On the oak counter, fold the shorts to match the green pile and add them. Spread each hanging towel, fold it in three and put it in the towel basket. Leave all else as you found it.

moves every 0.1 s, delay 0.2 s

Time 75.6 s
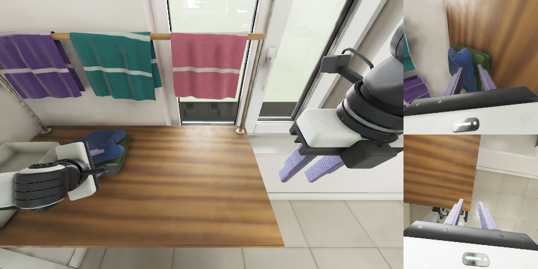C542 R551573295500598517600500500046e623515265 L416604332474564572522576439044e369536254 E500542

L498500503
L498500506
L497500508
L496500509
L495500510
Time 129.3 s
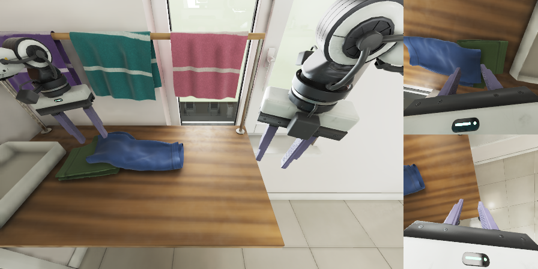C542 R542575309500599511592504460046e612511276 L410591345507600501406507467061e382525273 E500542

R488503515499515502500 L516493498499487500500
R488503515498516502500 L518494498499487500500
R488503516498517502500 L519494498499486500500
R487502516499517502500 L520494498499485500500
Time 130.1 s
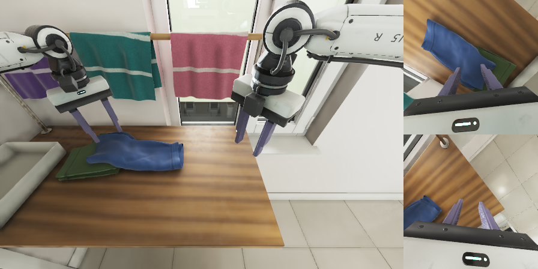C542 R531577323500600505560504420049e598511286 L426586343505600500429504430061e387520277 E500542

R488502515498517502500 L522495498499484500503
R488503515499516502500 L521495498499485500500e509492505
R488503514499515502500e486498505 L520496497499485499500e508492504
R489502513499515501500 L519496497499485499500
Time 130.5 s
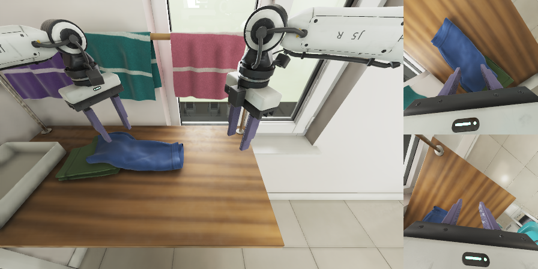C542 R525578330498600502537503407052e592511290 L436583342505600500448503414061e391517279 E500542

R490501513499514501500 L518496498499487500500
R491502511499513502503 L518497498499488500500
R491502511500512502500 L517498498499488500500
R492501510500510501500 L515497498500490500500
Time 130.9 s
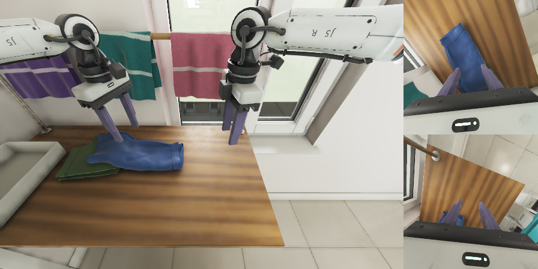C542 R520579336496600501513501401052e585511293 L445581341505600500470501405064e395515281 E500542

R493501508499509500500 L512498499500492500500
R494501507499508501500 L510498499499493500500
R495501506500506501500 L509499499499494500500
R497501503500504500500 L506499499500496500500
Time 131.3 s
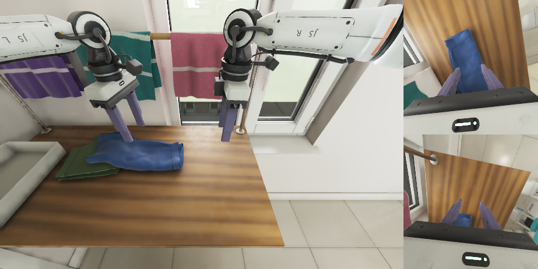C542 R517580340495600500499500400055e581512294 L450580340505600500483500402064e398514283 E500542

R498501502500502500500 L503499500500498499500
L502500500500499499500
L501500500
hold
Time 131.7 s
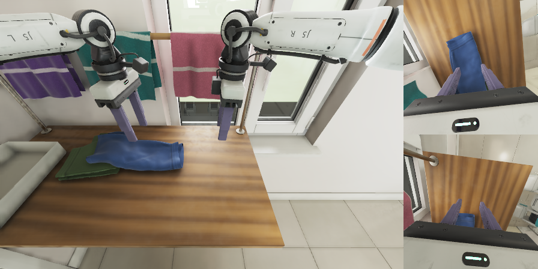C542 R516580340495600500497500400055e580512295 L452580340505600500486501401064e399513284 E500542

hold
B499500500
B492500500
B478500500
B464500500
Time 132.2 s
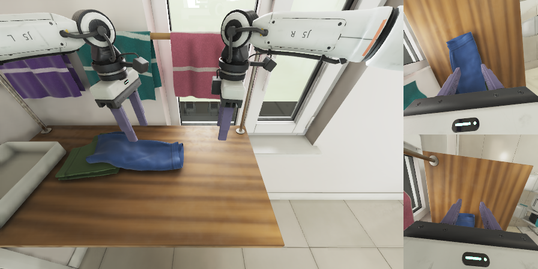C542 R516580340495600500497500400055e580512294 L452580340505600499486500401064e399513283 E500542

B452500500
B445500500
B443500500
B446500501
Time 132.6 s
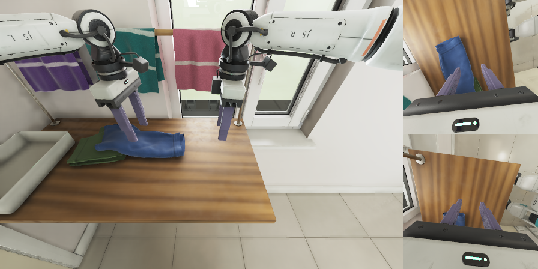C542 R516580340495600500497500400055e580512295 L452580340505600500486500401064e399513284 E500542

B453500501
B463500500
B476500500
hold
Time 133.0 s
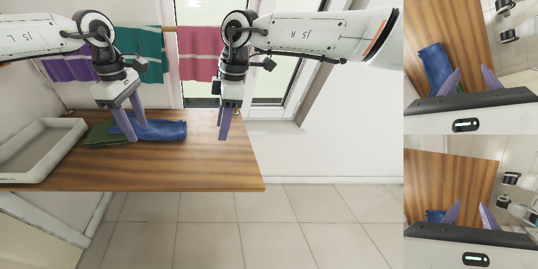C542 R516580341495600500497500400055e580512295 L452580341506600500486501401064e399513284 E500542

B501500505
B504500514
B505500525
R499499499 L499500499 B506500535
